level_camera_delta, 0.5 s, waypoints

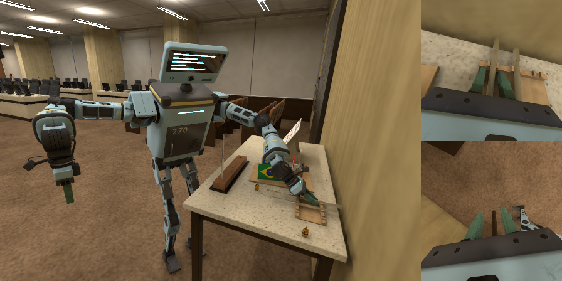R -487 409 603, 0 100 0, -59 0 81, 38. L 498 547 801, 73 59 -34, -42 -1 -91, 28. Base. Camera 568, 1 31 95, 100 -2 0

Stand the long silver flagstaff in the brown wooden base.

R500500500 L500500500500500500494
